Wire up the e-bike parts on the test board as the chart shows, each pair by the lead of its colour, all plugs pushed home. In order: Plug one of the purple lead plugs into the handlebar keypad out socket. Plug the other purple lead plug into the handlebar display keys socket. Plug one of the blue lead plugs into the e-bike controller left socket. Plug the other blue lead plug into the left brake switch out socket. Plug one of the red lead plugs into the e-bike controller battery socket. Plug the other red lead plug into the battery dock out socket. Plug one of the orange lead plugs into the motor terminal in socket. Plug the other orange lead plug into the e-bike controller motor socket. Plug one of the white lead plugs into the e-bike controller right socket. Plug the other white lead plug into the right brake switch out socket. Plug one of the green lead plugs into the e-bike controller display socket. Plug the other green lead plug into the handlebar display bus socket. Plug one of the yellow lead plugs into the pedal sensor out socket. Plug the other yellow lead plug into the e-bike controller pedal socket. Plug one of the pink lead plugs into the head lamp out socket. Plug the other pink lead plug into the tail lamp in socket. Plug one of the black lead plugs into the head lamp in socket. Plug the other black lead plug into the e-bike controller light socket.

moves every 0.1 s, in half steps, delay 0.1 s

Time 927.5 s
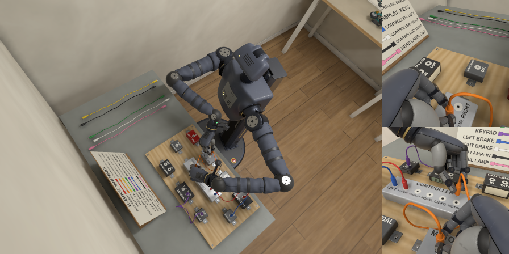C563 R568839382538583458424501434000t514536624i516557626m506544567r491540560l480538554e509794473 L546839360506583556599501488000t515463623i516442626m507455562r490458557l479462554e645787329

R500520500e501530504 L503518501499500504500
R501526502498498501500e503544508 L503524501499500504500
R500524500e503540508 L501522502501500504500
R500520500498500501500e504532505 L500518500
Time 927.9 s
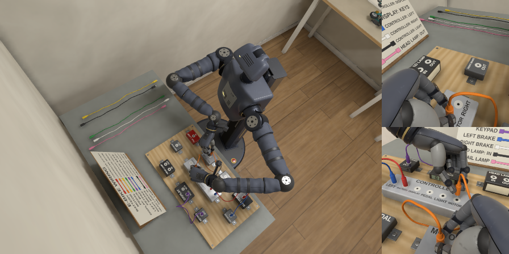C563 R568843382538582458425500434000t514536624i516557626m506544567r491540560l480538554e510800473 L547842360504583556599503488000t515463623i516442626m507455562r490458557l479462554e646787329

R500516500e506532504 L500516500
R500512500e506530504 L500512500
R500512500e506528504 L503512501
Re503520503
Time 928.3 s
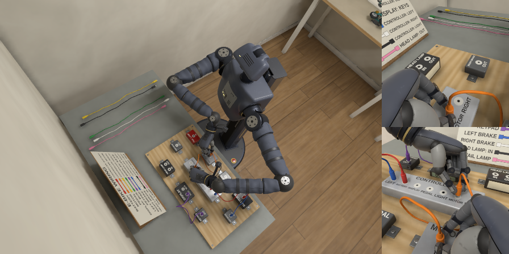C563 R569846382537582457425499434000t514536624i516557626m506544567r491540560l480538554e510806475 L547845360503582556599504488000t515463623i516441626m507455562r490458557l479462554e645788329

R500510500
L500508500
hold
hold
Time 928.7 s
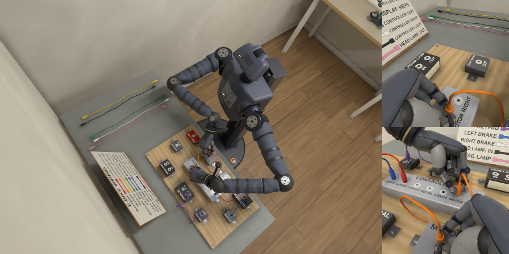C563 R569846382537582456425499434000t515536624i516557626m506544567r491540560l480538554e511808475 L547845360503583556599505488000t515463623i516441626m507455562r490458557l479462554e645788329

R501510502498500501500e502516506 L504508499504500505500
R501512502496500499500e504530511 L506510498508500510500
R501514502496500499500e506534513 L506514498507500508500
R501516502e508534510 L504516499
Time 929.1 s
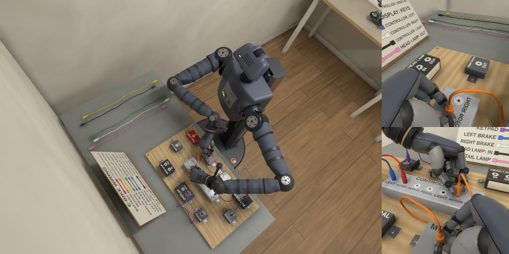C563 R569846382537581454425497434000t515536624i516557626m506544567r491540560l480538554e511811476 L547845360500581559599509488000t516462623i516441626m507455562r490458557l479462554e646787329

R500518500e509532508 L502516499501500502500
R499518498e508528506 L502516499
L502516499
hold
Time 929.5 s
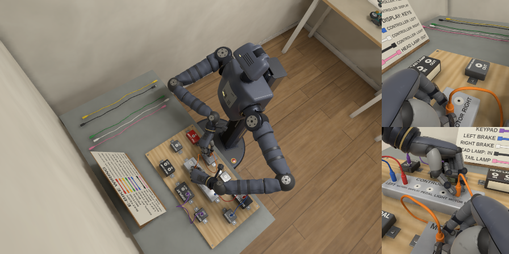C563 R568847382537580453425496434000t515536624i516557626m506544567r491540560l480538554e512817478 L547846360497580560599512489000t517462623i516441626m507455562r490458557l479462554e646787329

hold
R501518497504500501500e508514497 L504516501502502499500
R501520497506500500500e510520499 L504518501501502502500
R501518497506500500500e512522498 L504520501
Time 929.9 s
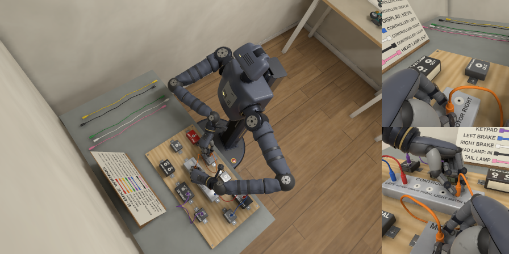C563 R568847382537580453425496434000t516536624i516557626m506544567r491540560l480538554e513818478 L547846360497580560599512489000t517462623i516441626m507455562r490458557l479462554e646787329

R502518499e513524500 L504518501500500500500
R502520499e511526503 L504518501
R502522499e512526504 L503520501
Re509520503
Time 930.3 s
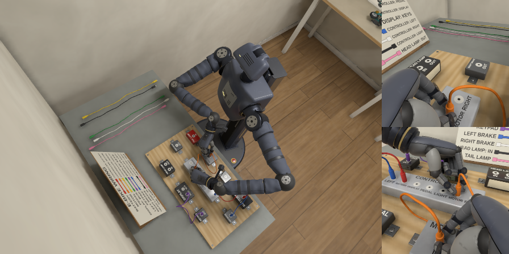C563 R568848382537581454425497434000t516536624i516557626m506544567r491540560l480538554e514822479 L547847360495580560598514489000t517462623i516441626m507455562r490458557l479462554e647787330

hold
R501514497e506512500 L503512501
R502508499e508514499 L503506501
R502502499e508510497 L503500501
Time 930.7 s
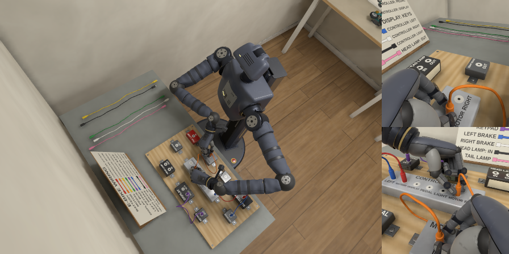C563 R568848382537581454425497434000t516536624i516557626m506544567r491540560l480538554e515824479 L547847360495580560598514489000t517461623i515441626m507455562r490458557l479462554e647787330

R502500499 L503496501
R502500499
hold
hold
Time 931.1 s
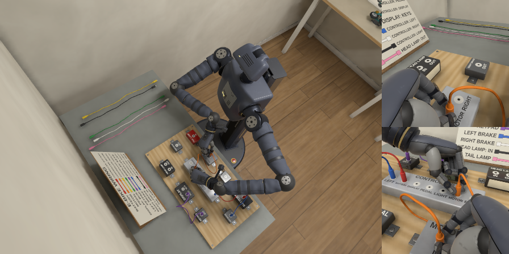C563 R568848382537582455425498434000t515536624i516557626m506544567r491540560l480538554e516825479 L547847360496580560598514489000t516462623i515440626m507455562r490458557l479462554e647786330

Rt502514495i503485494l499500500 Lt501488495i503514495
Rt501500500i500499500l500500501 Lt501500500i500501500
Rt500499500i500501500l501500500 Lt500502500i500499500
Rt500498500i499503500l501500500 Lt500503500i499498500
Rt500497499i499503499 Lt500503500i500497499
Rt500494500i499507499m500500502r500500502l500500501 Lt500506500i500495499m500500502r500501502l500500501
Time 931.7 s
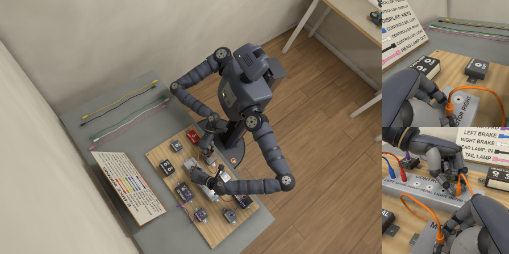C563 R569848382537582456425498434003t515533624i516559626m506544567r490540560l480538554e516825479 L547846360496580560598513488003t516464623i515437627m507455562r490458557l479462554e647786330

R500500500i499507499l500500503 Lt499505501i500496499m500503504l500500502
Rt500498501i500504500m500501504 Lt499504501i500499499m500501506r500501506l500499504
Rm500501503r500500502 L500500500t499502501m500501508r500501504
Rt500501500i500499500m500500502r500500502l500500502 Li500502500l500499503
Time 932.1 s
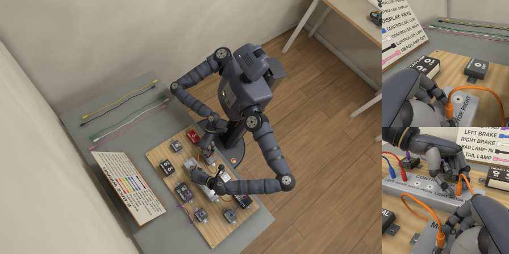C563 R569848382537582456425498434012t515528624i515566625m506544569r491540561l479538556e516825479 L547846360496580560598513488009t516469624i515433625m507457566r491460559l479462556e647786330

R499488503m500500502 L501488496t500501500m500500505r500500502
R494468508m500500502r500500502 L501464489
R491442511503502501500m500500502r500500502l500501501e484460491 L501436483497500503500m499500502r500500502l500500501
R488418515508506499500e472414478 L501410478493502504500r499500502
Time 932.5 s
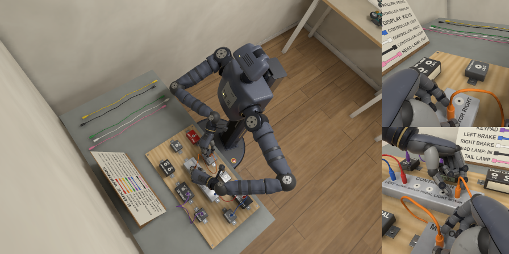C563 R568845383537582456425498434011t515529624i515565625m506545572r491540564l479538558e515824479 L548843359496580560598513488010t515471624i515435626m507457573r491460563l479461559e648785330

R488402515515510499500m500499501r499500502l500501501e468364466 L501396477485504505500
R487398513523514501500m500499501e480334460 L497392478479506507500m500500501r500500502
R484396514528516501500e494324470 L486396484475506508500r500500501e505492503
R481394519530518501500m500500501e508324487 L470402491476506510500e472524486
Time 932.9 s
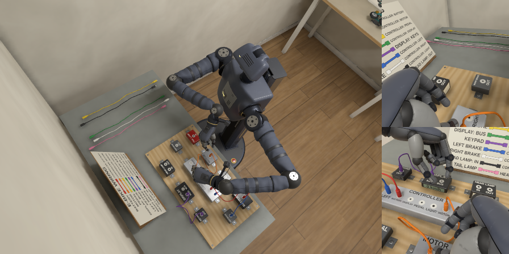C563 R566828385535585460421503438010t515529624i515565625m506544573r490540566l479539559e510798473 L547825355494584553598516485010t515471624i515435626m506457574r490460565l479461559e651780332

R474398523532520500500e518332504 L449414500476506510500
R465410528532520502500e525348519 L429426507474506511500
R457424535532520502500e529370530 L418448513472506509500
R450438540532520500500e531390536 L409462518472506509500
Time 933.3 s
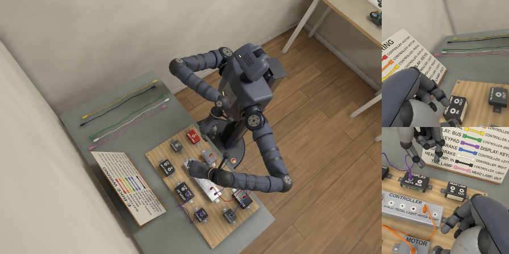C563 R560805391528593477413515454010t515529624i515565625m506544574r490540566l479539560e513763473 L537804353489593535595520477010t515471624i515435626m506457574r490460566l479461559e640789328

R447452543534520499500e531410536 L406474523472506511500
R444464546534520499500e530426532 L404484528472506511500
R441482549532520500500e527442529 L405490530472506511500
R436504549532520502500e513468521 L403492530472506511500
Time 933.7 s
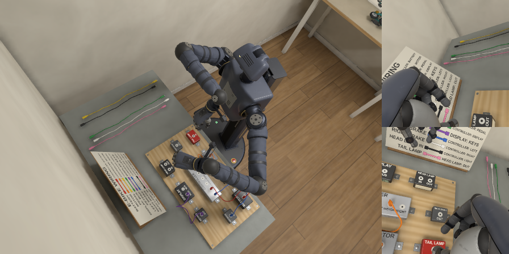C563 R549794401527596496407525473010t515529624i515565625m506544574r490540566l479539560e519743481 L517798356483597516592521468010t515471624i515435626m506457574r490460566l479461559e613798326

R437516546530518501500e501492510 L408494528472506511500
R444516542528516501500 L420496527476506510500
R456510534522514501500 L439500520482504508500
R472504522515510501500 L458500514487502506500
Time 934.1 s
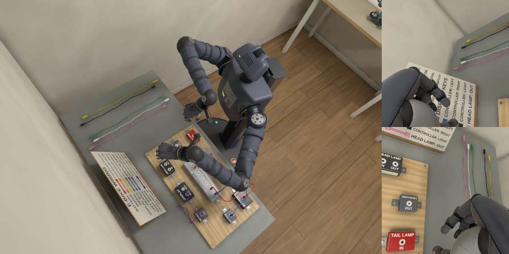C563 R536796412527595513404528491010t515529624i515565625m506544574r490540566l479539560e521739484 L498796362476597499589521460010t515471624i515435626m506457574r490460566l479461559e593798331

R484500514509506501500 L477500508491502505500
L491502503
hold
hold
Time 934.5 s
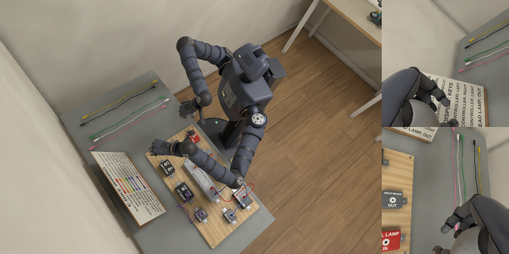C563 R531796415528594519404528498010t515529624i515565625m506544574r490540566l479539560e520740485 L492796364474596493588521458010t515471624i515435626m506457574r490460566l479461559e587797333

hold
B503500495
B512500481
L496500501 B523499462
L489504504 B532499448
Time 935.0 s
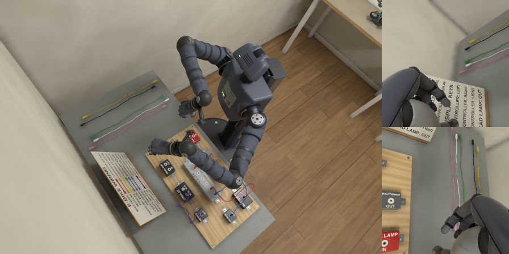C563 R531796416527594518404528499010t515529624i515565625m506544574r490540566l479539560e519739486 L490796364473596493588522457010t515471624i515435626m506457574r490460566l479461559e583797333

R487504504 B535498445
R493502504 L495502504499500498500 B532499449
B524499462
B512500481
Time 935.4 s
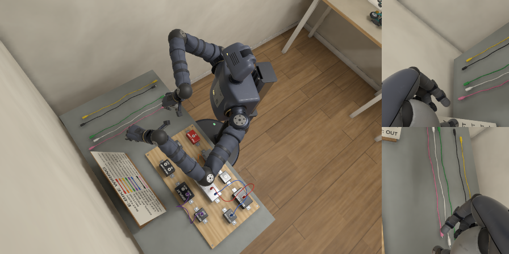C563 R509796426530594514405528514010t515529624i515565625m506544574r490540566l479539560e509740497 L462797381473596497580521444010t515471624i515435626m506457574r490460566l479461559e549797336

R511496496 L511494496
hold
L505498496
hold
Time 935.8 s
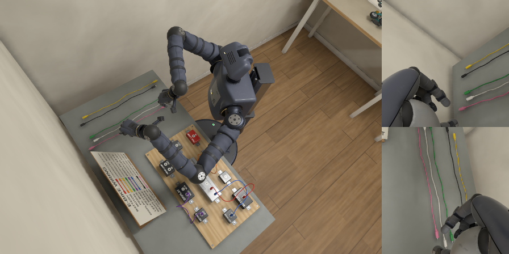C563 R505796429531594512406528518010t515529624i515565625m506544574r490540566l479539560e508740500 L455796387473596498577521440010t515471624i515435626m506457574r490460566l479461559e542797337

hold
hold
hold
hold
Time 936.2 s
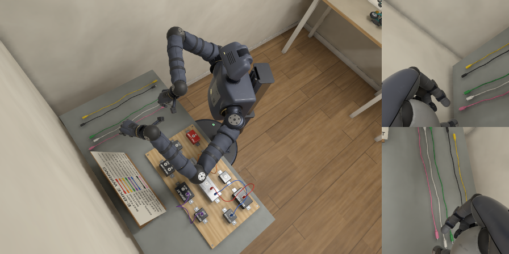C563 R504796429531594512406528518010t515529624i515565625m506544574r490540566l479539560e508740499 L455796387473596498577521440010t515471624i515435626m506457574r490460566l479461559e542797337

hold
R497512516506504498500 L484512508495502504500
R494524532514510497500 L467524515488502508500
R491538547522514497500e506494498 L450538521480504511500
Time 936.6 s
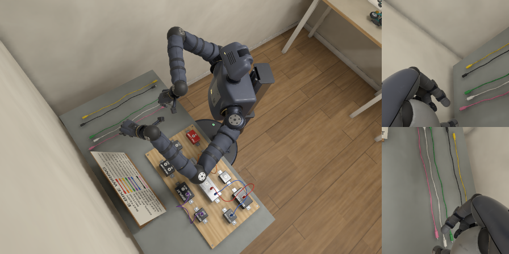C563 R504796430531594513406528519010t515529624i515565625m506544574r490540566l479539560e507740500 L455796387472596498577521440010t515471624i515435626m506457574r490460566l479461559e541798338

R487548557528518495500e508490497 L437548525477506514500
R487554563530520494500e497504497 L431554527476506516500
R488558565529520492500e485520501 L429556528474506517500
R487562568529522492500 L427562528472508518500
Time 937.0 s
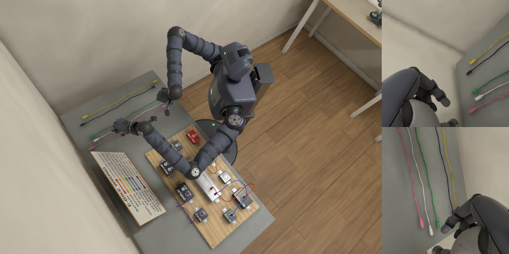C563 R503805441536590525410527534010t515529624i515565625m506544574r490540566l479539560e508740500 L443804391464592486573519435010t515471624i515435626m506457574r490460566l479461559e535801344

R487564570527522493500 L425564529471508520500
R488566571520522491500 L425568529471508520500
R489568569514522491500 L427570527471506520500
R491572568505522490500 L429574526471506520500
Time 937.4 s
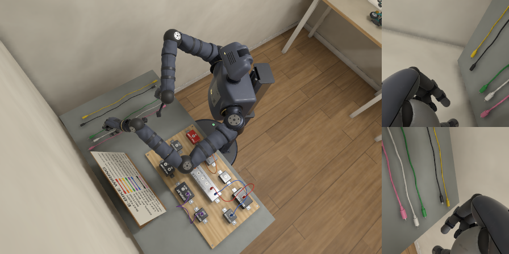C563 R500820457547581535420523555010t515529624i515565625m506544574r490540566l479539560e503747502 L425819397450581468567513427010t515471624i515435626m506457574r490460566l479461559e527806353

R493574568498520488500 L432578523471508520500
R494576563502520487500 L437580519471508520500
R495574554509518489500 L442578515475508519500
R499556534521512493500 L459560510483506512500
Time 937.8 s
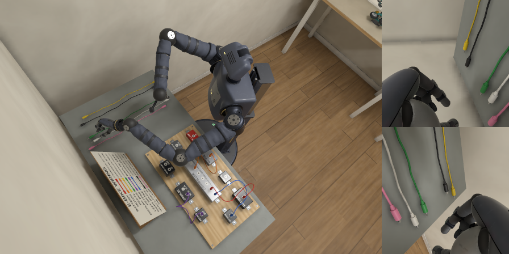C563 R499835472559575529432528567010t515529624i515565625m506544574r490540566l479539560e497756512 L410835402438565456562505421010t515471624i515435626m506457574r490460566l479461559e522812364

R501536516530506496500 L477540501490502508500
R504526505536502501500 L489526497
R505524503536500501500 L491524499499500503500
R503522503532500502500 L490520501
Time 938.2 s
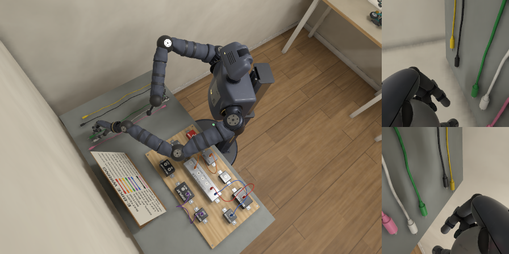C563 R499845477564566539437516576010t515529624i515565625m506544574r490540566l479539560e495764506 L403845403433557452560502420010t515471624i515435626m506457574r490460566l479461559e520816371

R502522506528500501500e498540463 L492522501
R502520506520500502500e498534475 L494520500
R503518503513500500500e501520478 L495518497
R503510501 L497510499
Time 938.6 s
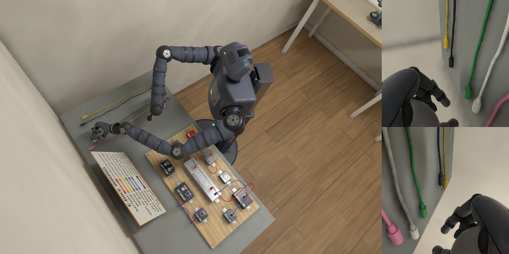C563 R500849479564557551437500578010t515529624i515565625m506544574r490540566l479539560e494772497 L401849403433556452560502420010t515471624i515435626m506457574r490460566l479461559e519817374

hold
hold
hold
R500500500
R500502500 L500502500
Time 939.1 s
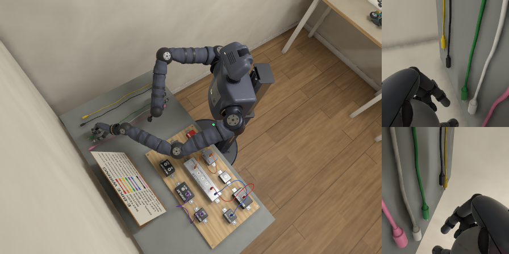C563 R500850479564556553437498578010t515529624i515565625m506544574r490540566l479539560e494773495 L401851403433556452559502420010t515471624i515435626m506457574r490460566l479461559e519817374

R500514500 L500512500
R500528500e497526497 L501526502
R502536499501498502500e496536499 L501536502498502501500
R502538499e496540499 L500538500
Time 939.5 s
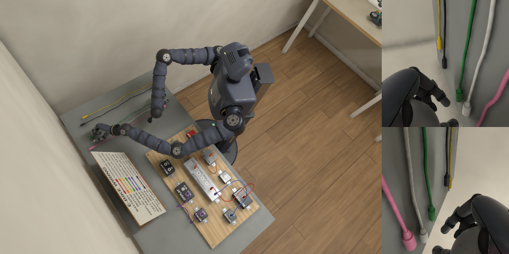C563 R500854479564556553437498578010t515529624i515565625m506544574r490540566l479539560e494776495 L401854403433556452559502420010t515471624i515435626m506457574r490460566l479461559e519819375

R500532500500500500500 L501530497
R500522500 L502520499
R500510500 L500510500
hold
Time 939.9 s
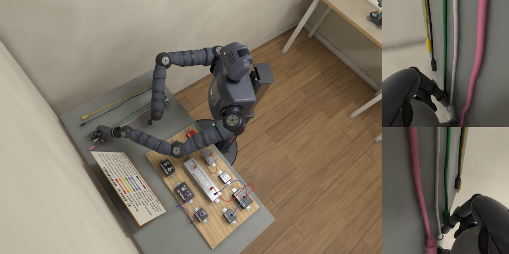C563 R500860479564556553437498577010t515529624i515565625m506544574r490540566l479539560e494782495 L401860402432556452559502419010t515471624i515435626m506457574r490460566l479461559e520821377

hold
R500502500t500501500i500499500 L500502500t500499500i500502500
R500504500t500505500i500496500 Lt500496500i500505500
Li500505500
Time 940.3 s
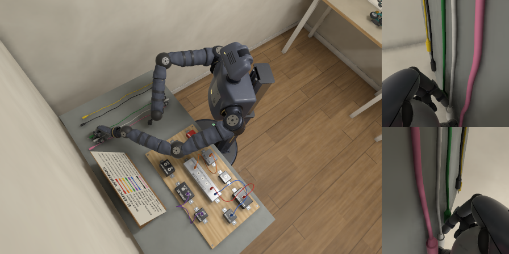C563 R500861479563556553437498577010t514529624i515565625m506544574r490540566l479539560e494783494 L401860402432556452559502419010t514471624i515436626m506457574r490460566l479461559e520822377

Rt501505500i500495500 L500502500t501496500i501506500
R503502501t502505500i501494500 Lt501496500i501506500
Rt501505500i501494500 Li501506500
Rt501505500i501493500 Lt500496500i501508499
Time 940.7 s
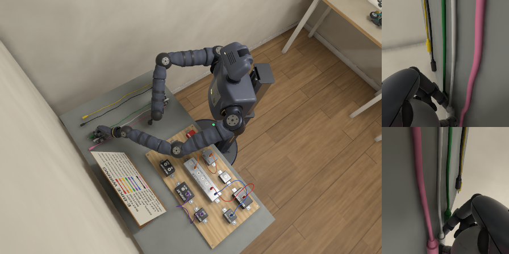C563 R500861479563556554437498577003t514535624i515561626m506544574r490540566l479539560e494783494 L401860403432555452559502419003t515467624i516441626m506457574r490460566l479461559e520822377

R500504500t501504499i501493498 Lt500495498i501509497m500500499
Rt502514494i503483493m500500498r500501498l500500498 L499504498t502484494i503518492m500500497r500499498l500499498
Rt504524489i505474487m500500497r500500497l501500497 Lt503474489i505527487r500500497l501500497
Rt504527488i506471486 Lt504472488i506527486m500500497l501499497
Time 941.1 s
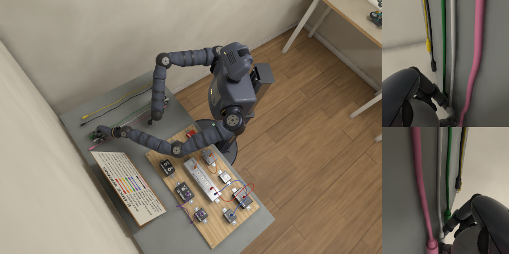C563 R500860479563556554437497577000t514537624i516559626m506544573r490540565l478539559e494783494 L401860403432555452559502419001t515466624i516443626m506457573r490460565l478461559e520822377

Rm500500497r500500497l501501497 Li506528486m500500497r500500497l501499497
Rm500500497r500500497 Lm500500497r500500497
Rm500500497l500500498 Lm500500497l500500498
Rm500500497r500500498l501498499 Lm500500497r500500497l500500498
hold
Rm500500499 Lm500500497r500499497l500499498
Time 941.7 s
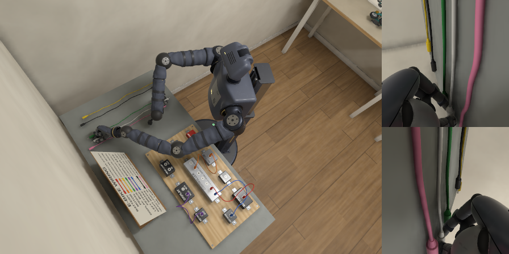C563 R500861479563556554437497577000t514538624i516559626m507544568r490540561l479539555e494783494 L401860403432555452559502419000t515465624i516444626m506456568r490460560l479460554e520822377

hold
Lm500500497l500499498
Lr500499499
hold
Lm500499498
Lr499499499
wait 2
Li505527487r500499499l501502502
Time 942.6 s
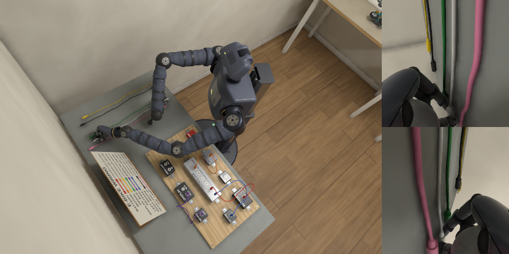C563 R500861479563556554437497577000t514538624i516559626m507544567r490540560l479538555e494783494 L401860403432555452559502419000t515465624i516444626m506455563r490458556l478458551e520822377

hold
hold
Ll502502502
hold
hold
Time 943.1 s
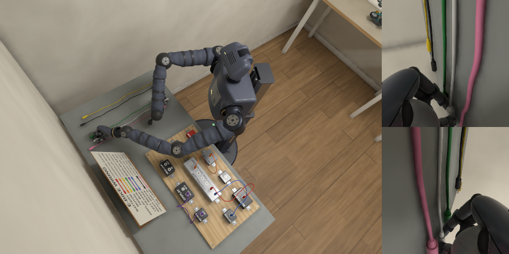C563 R500861479563556554437497577000t514538624i516559626m507544567r490540560l479538555e494783494 L401860403432555452559502419000t515464624i516443626m506455563r490457556l480462554e520822377

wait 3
R499488496 L508482504
R496472493496498499500 L517456507501500497500
R495450491489496499500 L533424510504500494500e508470453
R498434488482496497500 L547408509507500489500
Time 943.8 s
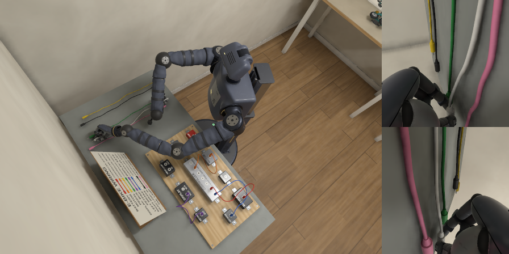C563 R499858478563556553436499577000t514537624i516559625m507544567r490540560l479538555e494781495 L402856403432556452559502419000t515464624i517443626m506455562r490457556l480462554e520821374

R501428485474494498500 L561406511509502484500
R503430484468490500500 L568414509512502479500
R506432481467490503500 L576420506513504477500
R512434479468490504500 L580424505513504475500
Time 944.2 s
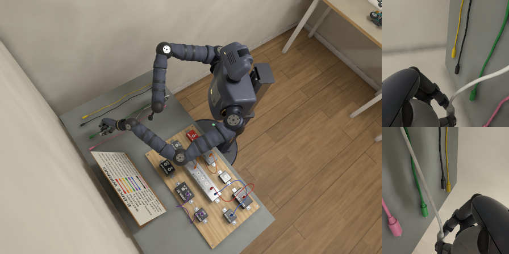C563 R499844475561565546432512573000t514537624i516559625m507544567r490540560l479538555e494768503 L415838405438566457558501419000t515464624i517443626m506455562r490457556l480462554e523813363

R517434475472490509500e519434532 L583428502515502474500
R521436474475490513500e525430519 L587434501514502472500
R524438471475490515500e525438517 L592438499514504472500
R526440470478490516500 L594440496515504474500
